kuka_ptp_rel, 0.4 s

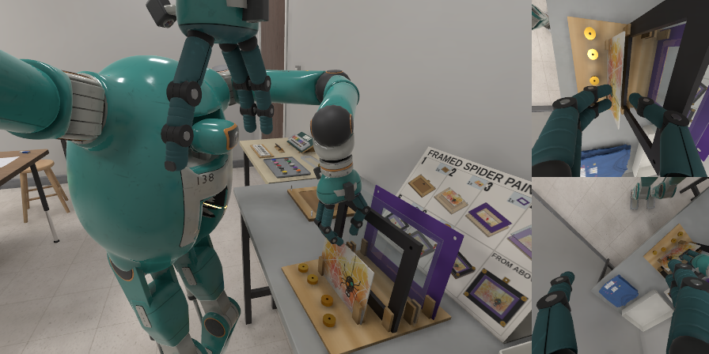R joints 95 81 -47 107 115 -115 -33, 370 -286 1195, 0 0 -100, 0 100 0, 126, tips 0 -75 146, 12 74 147, -12 74 147. L joints 95 28 -80 91 -99 91 126, 456 8 930, 15 16 -97, 71 67 22, 23, tips 0 21 146, 12 -20 146, -12 -20 146. Torso joints 484. Base. Camera 536 -537 1264, -40 84 -37, 90 43 -1

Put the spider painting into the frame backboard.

R: PTP_REL {A1 0.02, A2 -0.05, A3 -0.02, A4 -0.01, A5 -0.01, A6 -0.01, A7 0.04}
L: PTP_REL {A1 -0.48, A2 -0.08, A3 -0.33, A4 -0.19, A5 -0.48, A6 -0.45, A7 -0.11}
